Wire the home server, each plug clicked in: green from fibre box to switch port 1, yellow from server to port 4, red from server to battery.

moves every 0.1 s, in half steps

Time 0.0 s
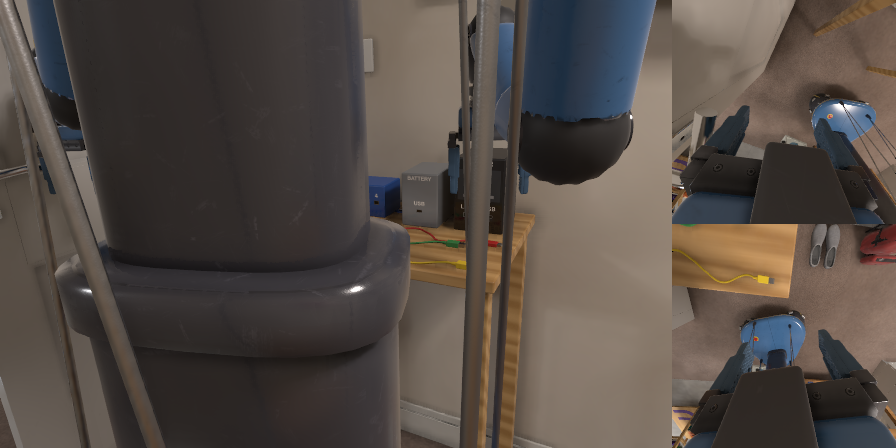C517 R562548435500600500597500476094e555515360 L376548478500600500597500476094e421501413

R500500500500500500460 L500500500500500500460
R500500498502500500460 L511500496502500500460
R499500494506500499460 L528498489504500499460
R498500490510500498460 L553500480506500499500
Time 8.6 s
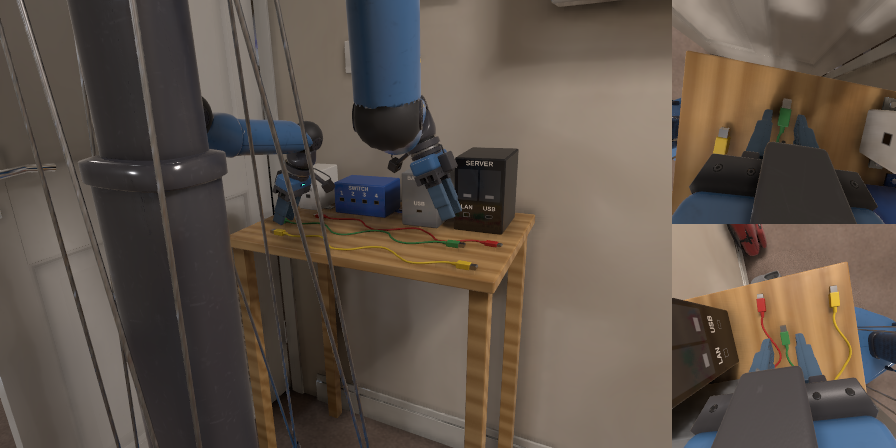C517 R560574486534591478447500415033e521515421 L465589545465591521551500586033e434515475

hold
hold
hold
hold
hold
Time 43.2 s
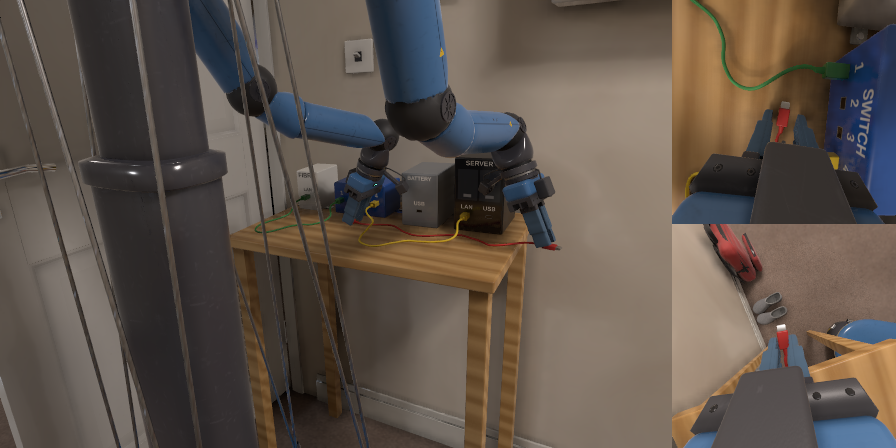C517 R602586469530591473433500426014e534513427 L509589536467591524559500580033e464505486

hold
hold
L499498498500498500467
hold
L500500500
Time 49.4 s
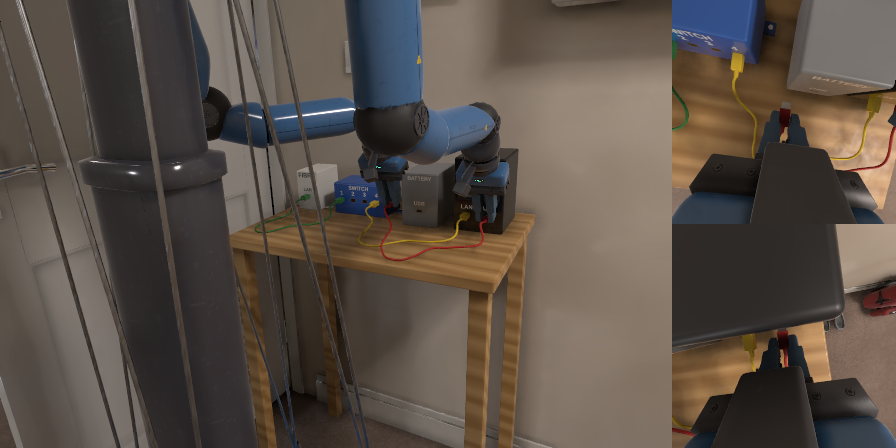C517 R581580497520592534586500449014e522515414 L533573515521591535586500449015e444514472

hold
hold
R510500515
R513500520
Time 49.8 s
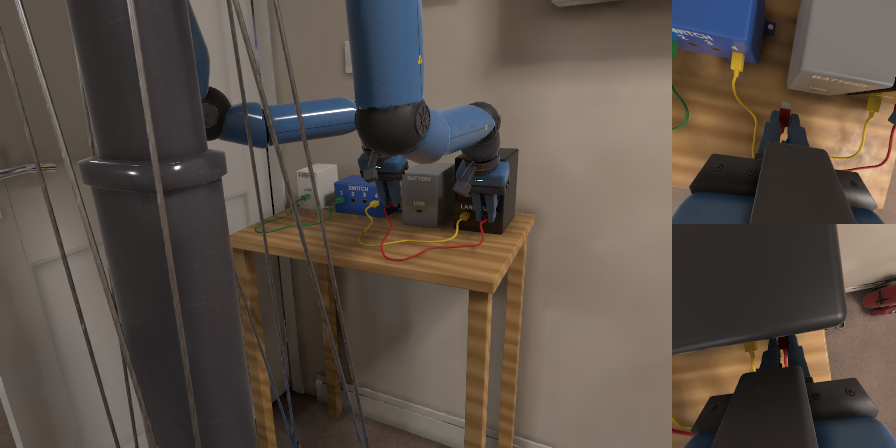C517 R582580498520592534586500449014e522515415 L533573515521591535586500449015e444514472

R512500519
hold
hold
R503498505
R496498497
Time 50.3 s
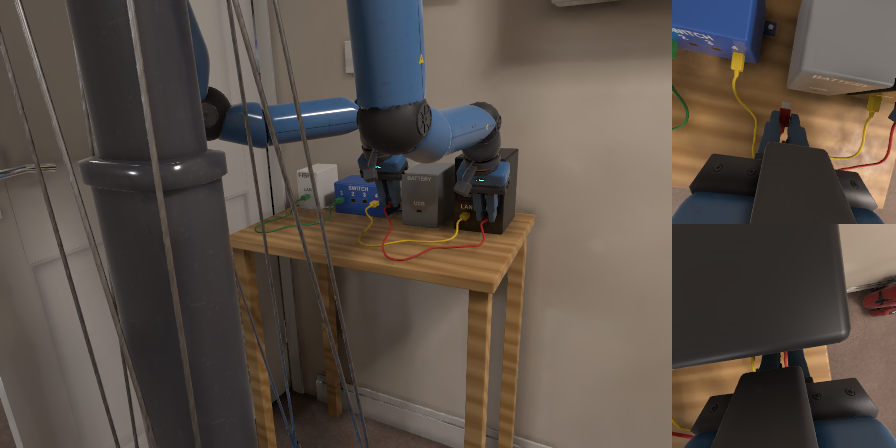C517 R582580498520592534586500449014e523515415 L533573515521591535586500449015e444514472

R495498496
hold
hold
hold
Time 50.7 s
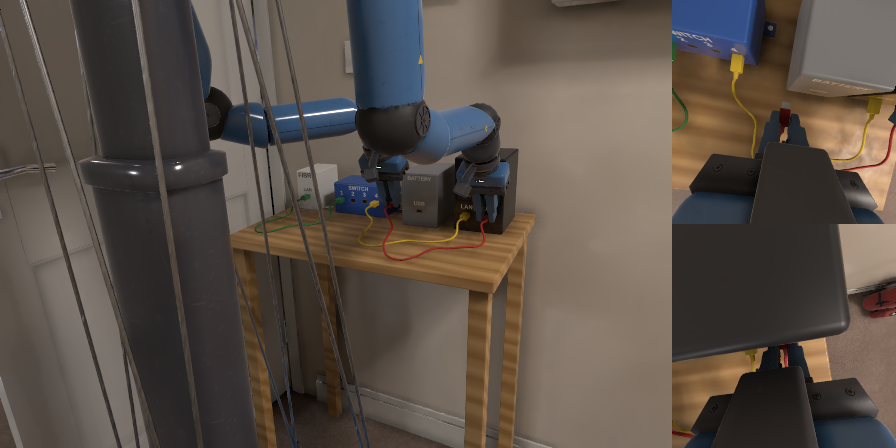C517 R582580498521591535586500449014e522516414 L533574516521591535586500449015e444514472

R497498499500500500518
R498498501
hold
hold
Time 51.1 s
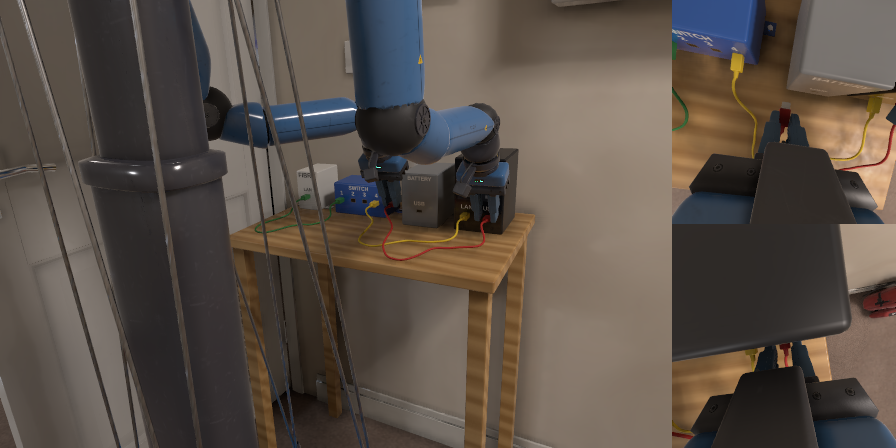C517 R582580498521591535586500448030e522515414 L533573516521591535586500449015e444514472

hold
R501496497 L502500499
R498482492 L515508494
R497466481 L529516491
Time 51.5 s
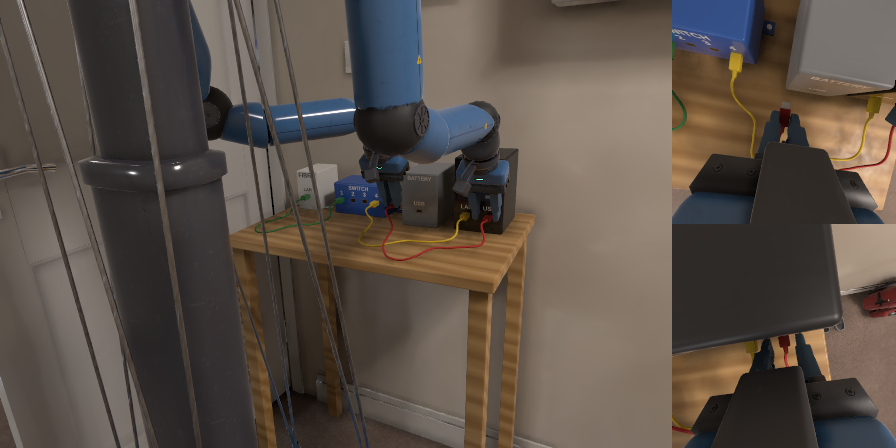C517 R582578498521591535586500449032e521516413 L534574515521591535586500449015e446513472

R504458460 L539520489
R513458443 L545522488
R516466449 L540518495
R513478464 L529512503
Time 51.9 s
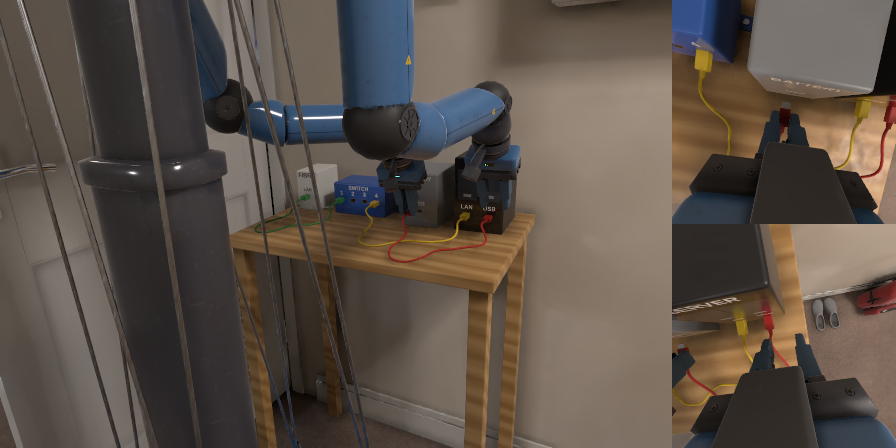C517 R584569487521591535586500449032e517516408 L543579514520591535586501449015e455511473

R505490484 L518506509499502498500
R501496497 L511500512
L508498516
L509500518
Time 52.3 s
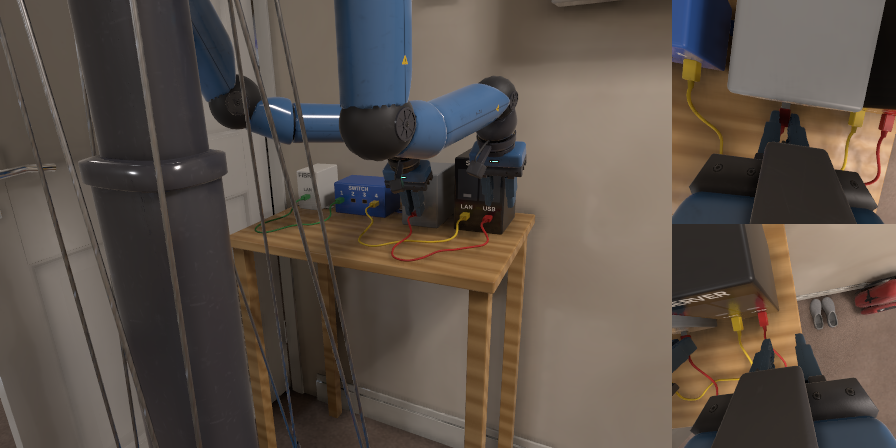C517 R585568485521591535586500449032e516516408 L546580516521591535586500448015e458510475

L506498512
hold
hold
hold
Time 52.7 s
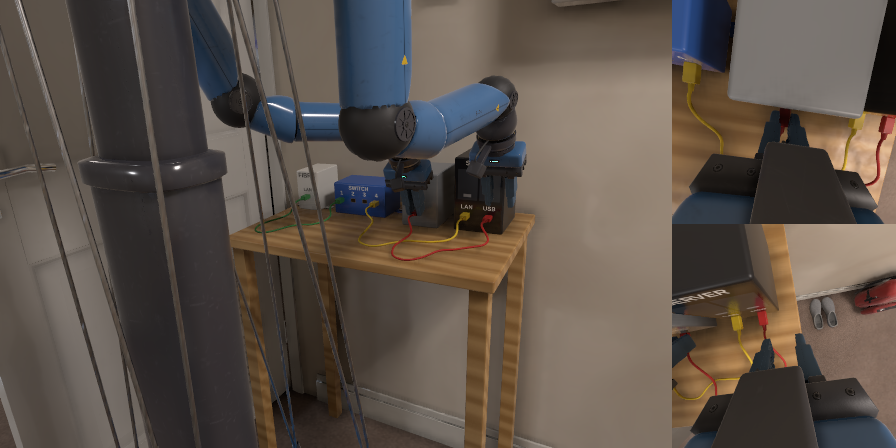C517 R584568485521591535586500449032e516516407 L546580516521592534586500448015e459509475

hold
hold
R502502504
hold
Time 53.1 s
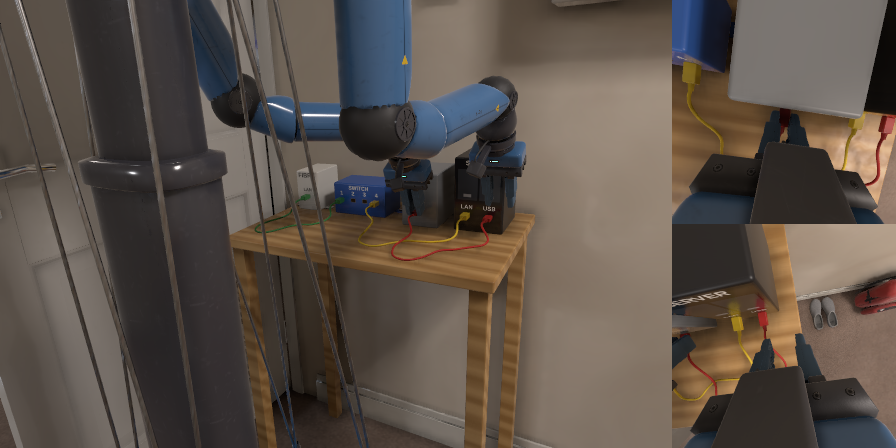C517 R585568485521591535586500449032e516516408 L546580516521592534586500448015e459509475

hold
hold
R501500502 L510500515
L514500522
L513500520
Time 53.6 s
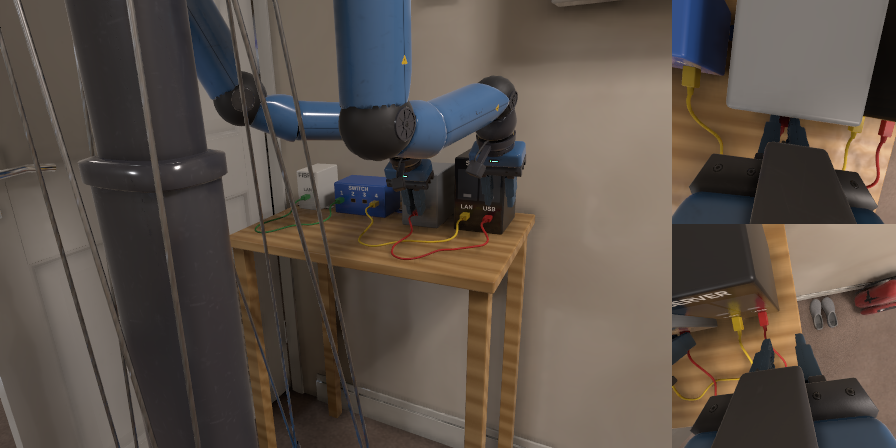C517 R584568485521591535586500449032e517516408 L547580518520592534586500448015e460509476

hold
hold
L503500505
L498498496
L497498495
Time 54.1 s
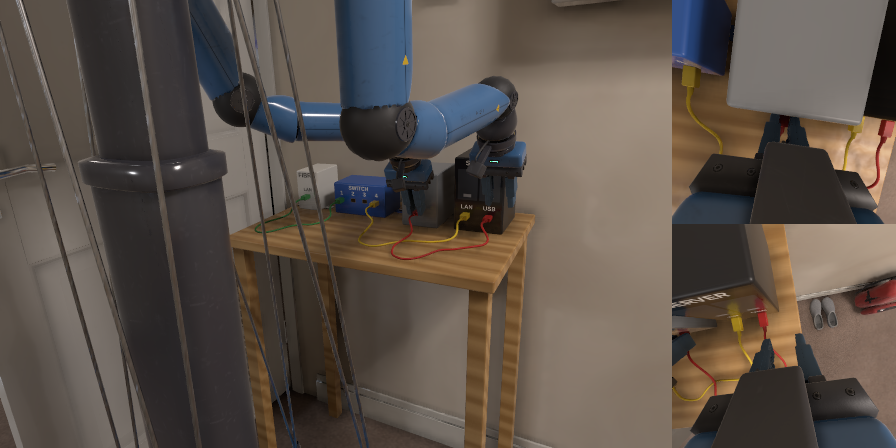C517 R585568486521591535586500449032e517516408 L547580517521591535586500448015e459509476

hold
hold
hold
R496496497 L499498498500500500518
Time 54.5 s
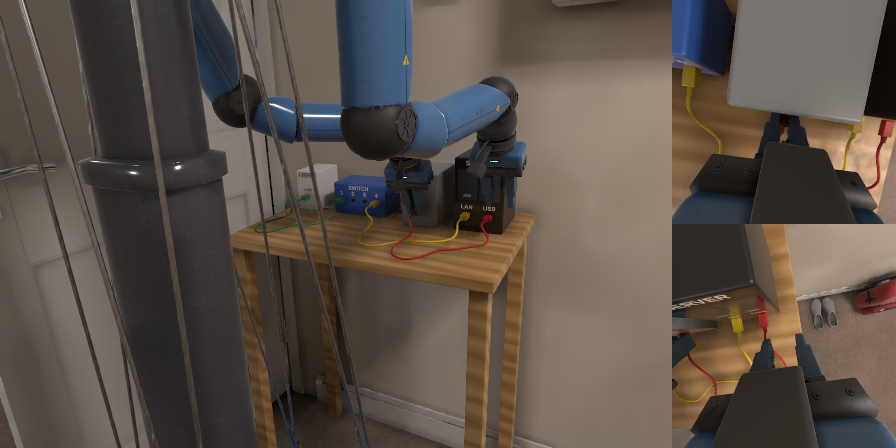C517 R585568486521591535586500449032e517516408 L547580517522591535586500448015e459509475

R493492495 L500498500
R489486492
R486482490
R482480487
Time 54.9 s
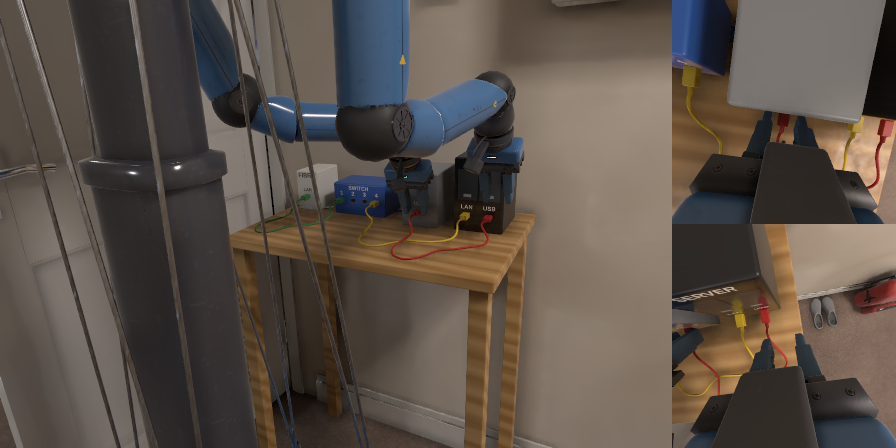C517 R583565484521591535586500449032e515515406 L547580517522591535586500448033e459509475

R479478486 L499496498
R476474485 L494480492
R473472483 L486462482
R473470483 L473448466
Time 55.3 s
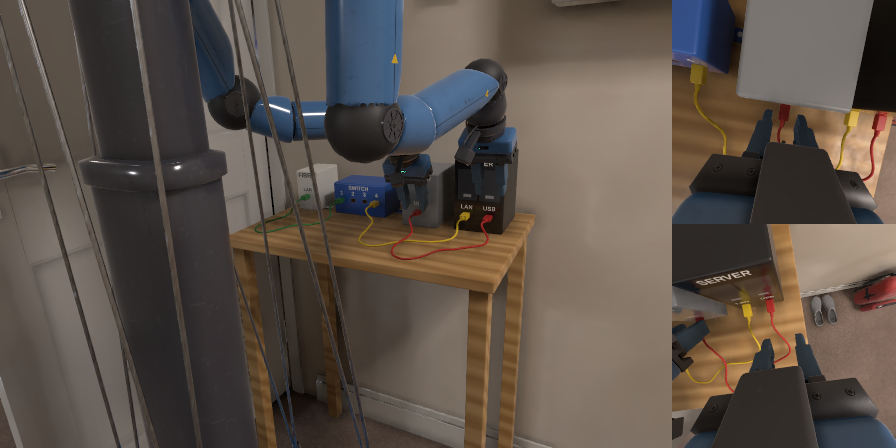C517 R577560481521591535586500449032e511515402 L546575515522591535586500448033e456510474

R475470482 L457440457
R477472483 L439436464
R479478486 L424436476
R484482490 L420438485
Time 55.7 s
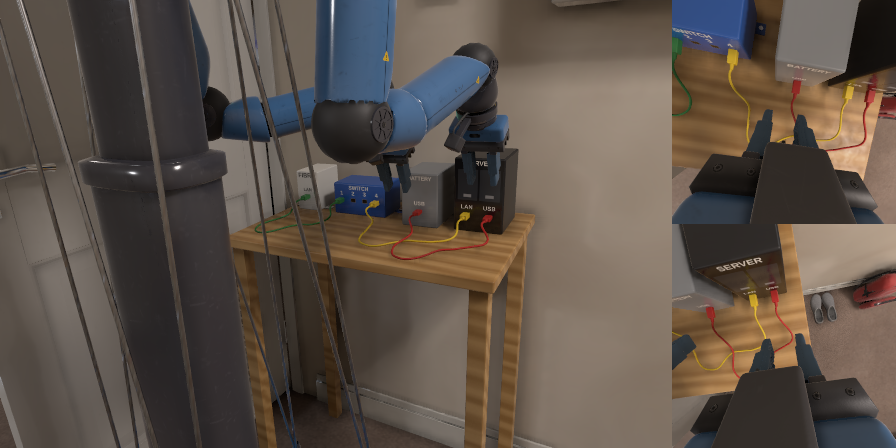C517 R572554477521591535586500449032e508514398 L533561508522591535586499448033e442514470

R487486493 L425444490
R490488494 L443458494
R493492495 L461472495
L481486499
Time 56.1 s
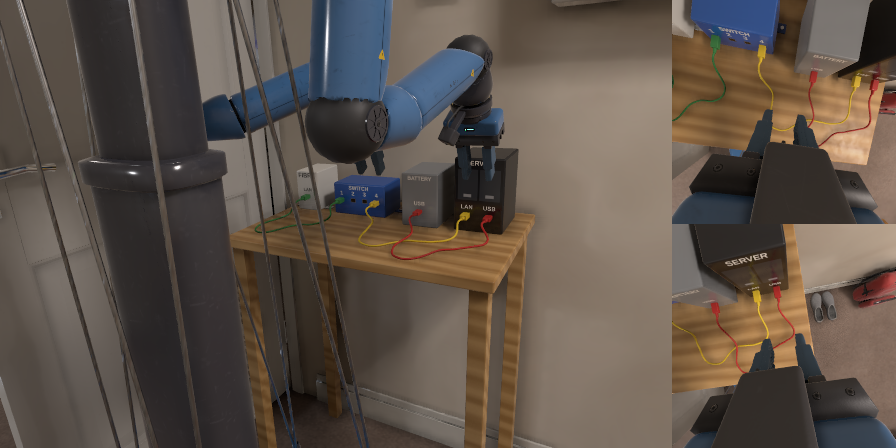C517 R570551475521591535586500449032e506514396 L520551505522591535585499448033e431516467

R500498500 L494496501
hold
hold
R500500500
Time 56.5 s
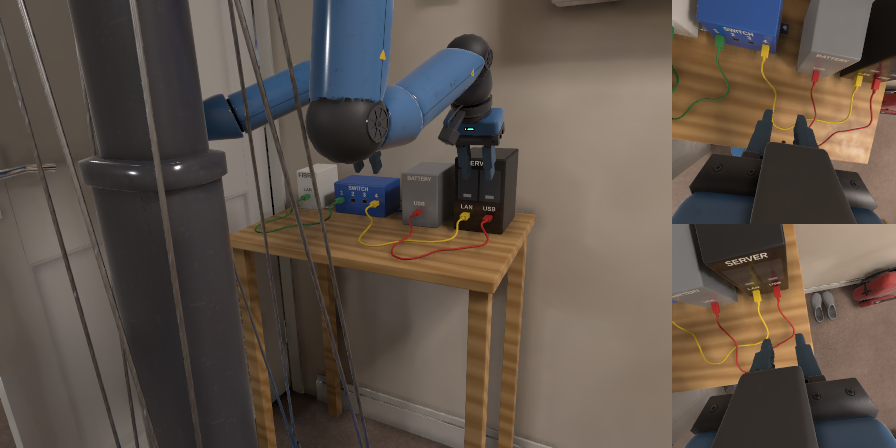C517 R570551475521591535586500449032e506514396 L519551506522591535586500448033e431516467

hold
R499500498
R498500496
hold
hold
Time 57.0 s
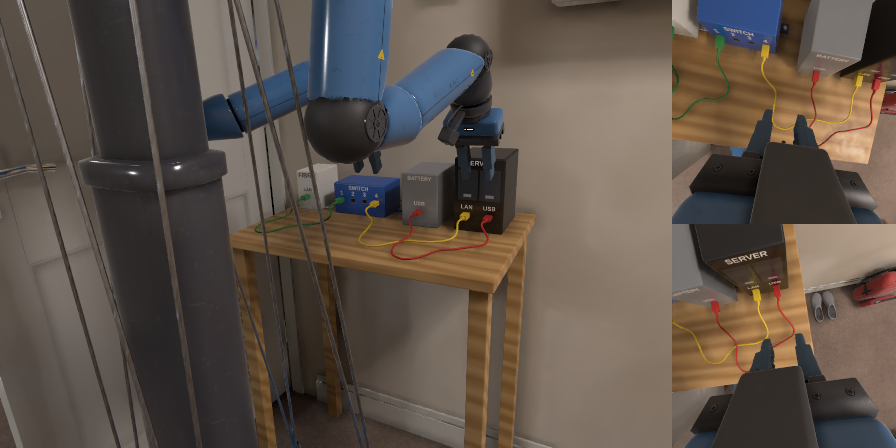C517 R570551475521591535586500449032e506514395 L519551505521591535586500448033e431516467

hold
hold
hold
hold
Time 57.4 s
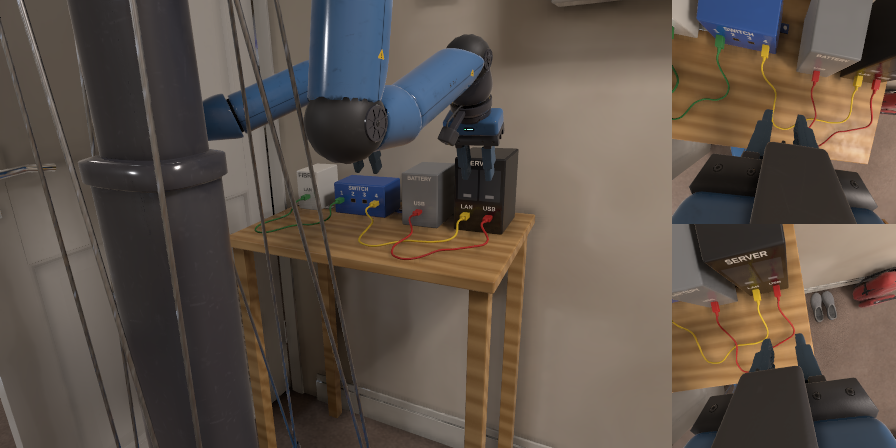C517 R570551475521591535586500449032e506514395 L519551506522591535586500448033e431516467

hold
hold
hold
hold
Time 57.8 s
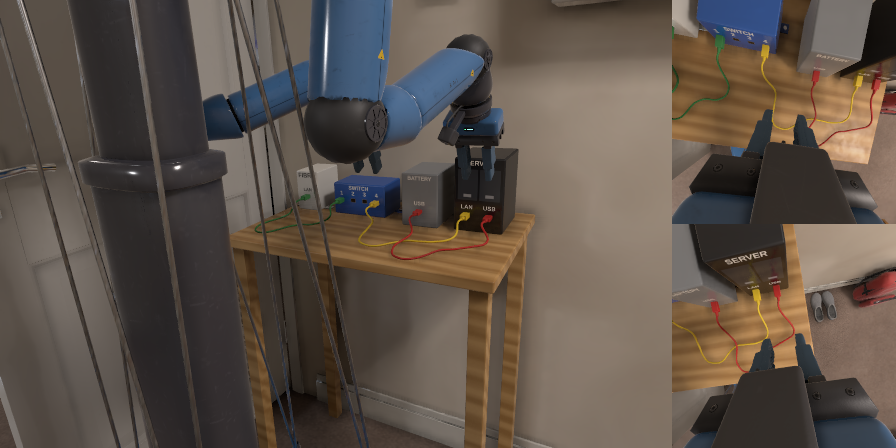C517 R570551475521591535586500449032e506514395 L519551506522591535586500448033e431516467

done
